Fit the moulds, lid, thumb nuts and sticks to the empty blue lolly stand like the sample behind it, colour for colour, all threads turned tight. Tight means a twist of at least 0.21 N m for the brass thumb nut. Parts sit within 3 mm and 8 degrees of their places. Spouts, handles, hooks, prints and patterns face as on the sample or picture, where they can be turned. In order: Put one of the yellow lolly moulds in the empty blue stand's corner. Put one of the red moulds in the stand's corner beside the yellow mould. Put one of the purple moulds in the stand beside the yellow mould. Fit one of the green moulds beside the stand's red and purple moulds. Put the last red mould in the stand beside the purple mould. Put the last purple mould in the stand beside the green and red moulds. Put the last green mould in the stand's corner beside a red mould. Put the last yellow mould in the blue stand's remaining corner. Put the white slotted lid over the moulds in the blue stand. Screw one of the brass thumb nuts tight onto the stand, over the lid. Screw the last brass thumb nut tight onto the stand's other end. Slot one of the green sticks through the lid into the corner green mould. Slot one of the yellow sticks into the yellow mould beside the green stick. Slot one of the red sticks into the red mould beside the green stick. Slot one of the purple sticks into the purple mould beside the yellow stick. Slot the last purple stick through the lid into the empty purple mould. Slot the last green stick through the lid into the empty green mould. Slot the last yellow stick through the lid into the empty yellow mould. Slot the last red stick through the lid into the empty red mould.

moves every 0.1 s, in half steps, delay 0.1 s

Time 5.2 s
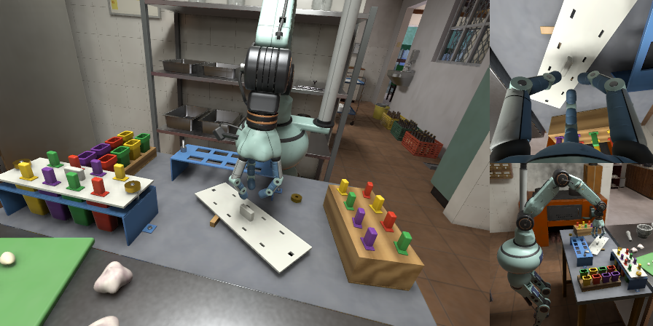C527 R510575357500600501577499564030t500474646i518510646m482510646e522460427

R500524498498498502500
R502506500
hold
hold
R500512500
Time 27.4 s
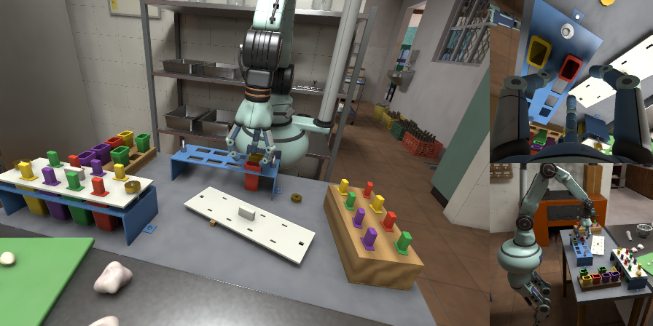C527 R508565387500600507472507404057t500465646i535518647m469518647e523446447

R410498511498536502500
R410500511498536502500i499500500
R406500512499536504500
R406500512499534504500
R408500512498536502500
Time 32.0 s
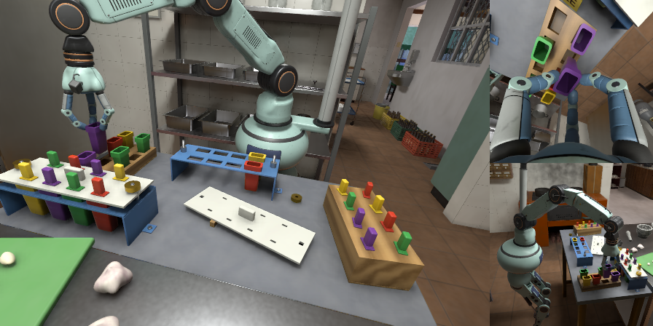C527 R401556402500600500401500516030t500471647i517512644m484512644e474472446

R559454499502474500500
R576476502502468500500
R584492502502464498500
R586500502502462498500t500515495i494492497m506490496
R586500502500462500500
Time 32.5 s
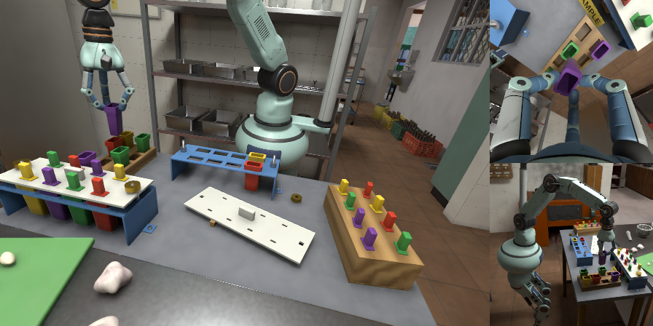C527 R417544403500600501400500492028t500472646i515513643m486513644e487459449

R587500504500464500500
R589500503502462498500i495491496
R586500502502462498500
R584500502502462498500
R587500504502464498500i496491496m505489496
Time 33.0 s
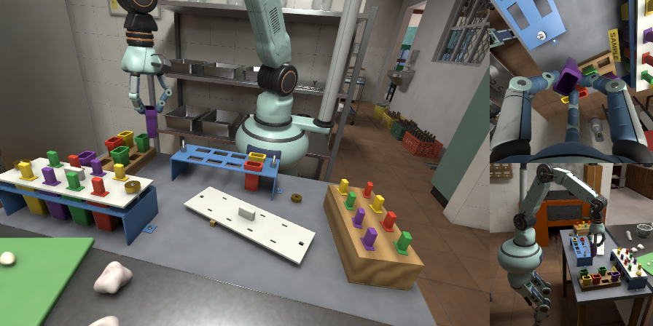C527 R443545403499600501411500454028t500472647i515513644m486513644e505446455

R588500501502462498500
R586500502502462498500
R584500502502464498500i494493496m507492495
R587500504502462498500
R588498501502462498500
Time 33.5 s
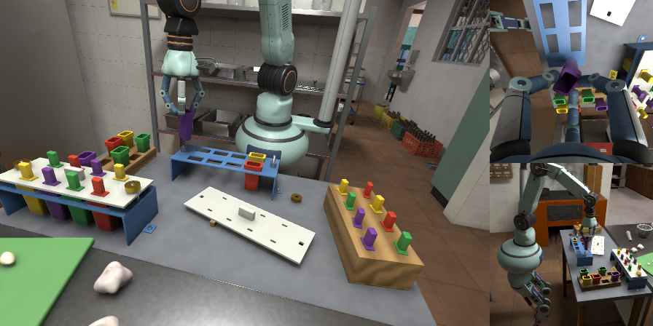C527 R464545404500600502430502429028t500471647i514512643m486512643e515442460

R588498501500462498500
R587500504501464496500
R587500504501464496500i495492497m505491497
R586504502502462498500
R574518502500468498500
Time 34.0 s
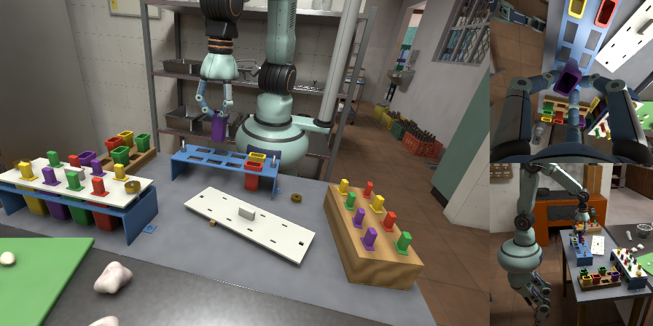C527 R491545404500600503463503407027t500472647i514513643m487513643e526437469

R558534502500474498500
R535540501502484498500
R514538499
R502522500500500498500
R500508500
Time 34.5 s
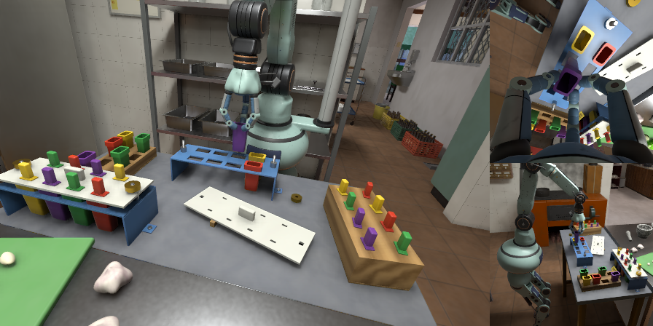C527 R501553404500600504478504402027t500472647i514513643m487513643e526438467

hold
Rm505490496
hold
R500508500504502501500
R500516502506504501500
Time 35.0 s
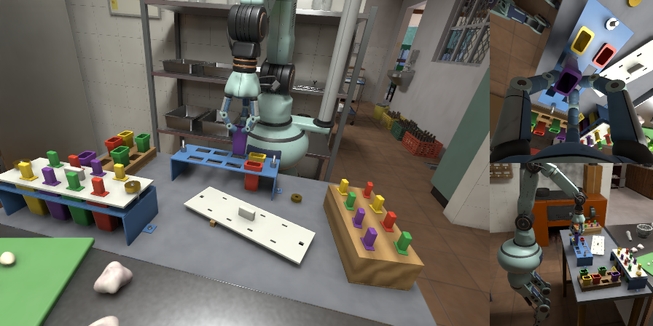C527 R501554405501600505478505403027t500472647i514513643m487513643e526438466

R500522502
R500522502502502500500
R500514500
hold
R500500500
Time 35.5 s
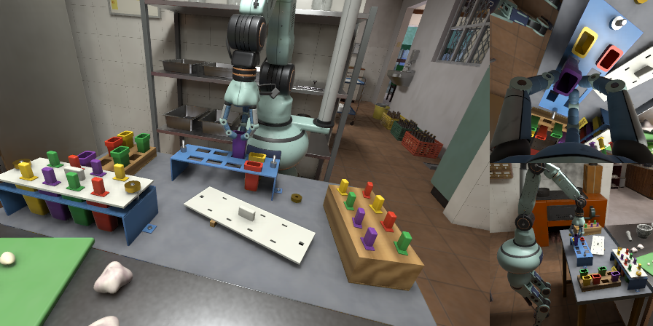C527 R502558405501600507476507403027t500472647i514513643m487513643e525439462

hold
R500502500
R500514500i496491497m504489496
R500530500
R500546500
R500556498
R500552500
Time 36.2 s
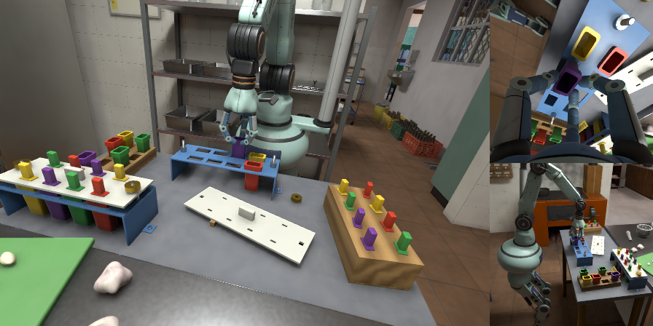C527 R502564405501600507476507403027t500471647i514512643m487512643e523441459

R500538500t500512496i496494498m504494497
R500520500t500504499i499498499m501497499
R500510500t500499500i501500500m499500500
Rt500497500i503501500m497501500
Rt500495499i505502500m495502500
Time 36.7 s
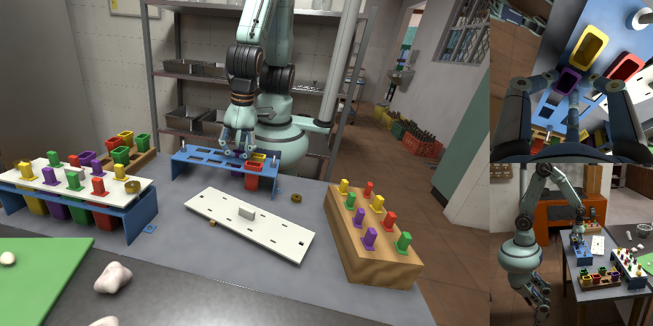C527 R501573405501600507476507403029t500470647i514513643m487513643e521444452

Rt500493499i513505502m486505502
Rt500496500i512504503m486504503
Rt500499500i510502503
R500494500t500502500i506501502m494501502
R500480500i506501502m495501502
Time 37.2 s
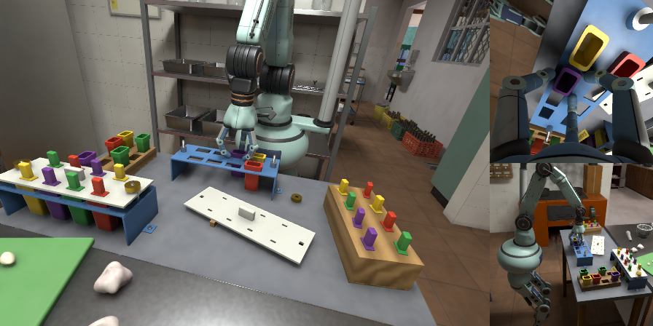C527 R501573405501600507476507403050t500464647i526516645m473517646e521443453

R494462499500502500500m498500501
R477446499500512502500i501500500
R454446498498524502500t500498500i502501500m498501500
R427468495498536502500
R409490495498544502500
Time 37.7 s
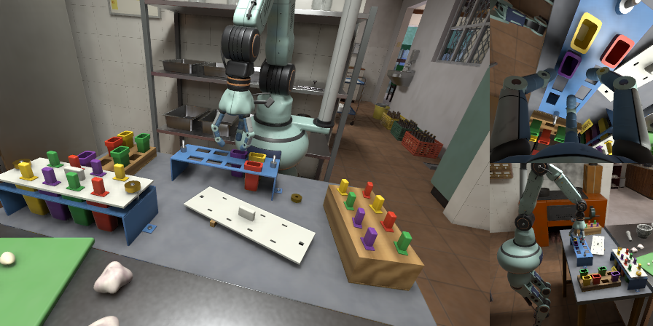C527 R495562404500600506464505407055t500464647i531518647m469518647e521441458

R402500492498548502500
R402500492499548504500
R403500494499548504500
R405500496498548502500
R405500494497548503500
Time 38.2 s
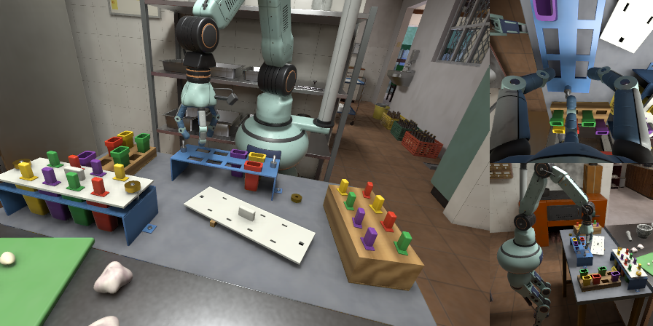C527 R471562403501600505430504429058t500463647i532518647m468519647e512445454

R405500494497548505500
R402500492499548504500
R405500494498548502500
R402500492498548502500
R403500494497548503500
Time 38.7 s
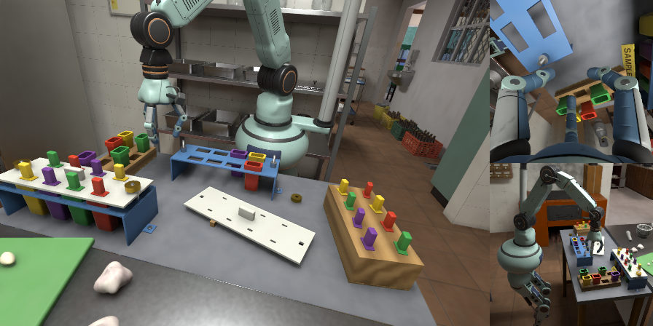C527 R445561401501600503406502467058t500463647i532518647m468519647e499452449

R405502494497548503500
R408506493498546502500
R421516495498540502500
R442528496498530502500
R469534499498516500500
